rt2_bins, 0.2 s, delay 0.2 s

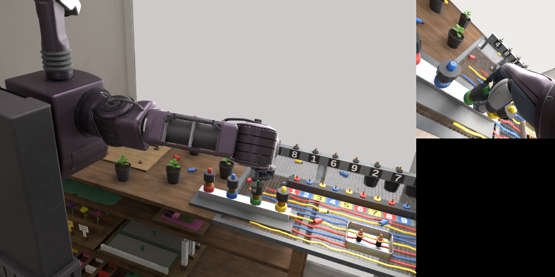R 454 -362 114, -1 0 -100, 99 12 -1, 29, tips 13 11 104, 13 68 106, 5 37 62, -8 34 55, -18 33 50. Base. Camera -483 -734 773, 77 46 -45, 53 -84 5

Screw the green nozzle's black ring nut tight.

0 129 128 128 128 128 173 163 128 128 128 128 128 128 128 128 128 128 128 128 128 128 128 128 128 128
